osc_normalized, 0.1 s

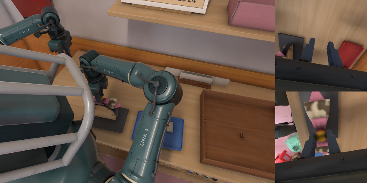R 321 136 175, -1 0 -100, 87 49 -1, 26. L 368 390 237, 0 1 -100, 92 40 1, 30. Base. Camera 43 -272 783, 51 37 -77, 60 -80 1

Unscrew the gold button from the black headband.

[0.000, 0.000, -0.003, 0.009, 0.002, 0.334, 1.00, 0.000, 0.000, 0.000, 0.000, 0.000, 0.000, 0.46, 0.000, 0.000, 0.000]
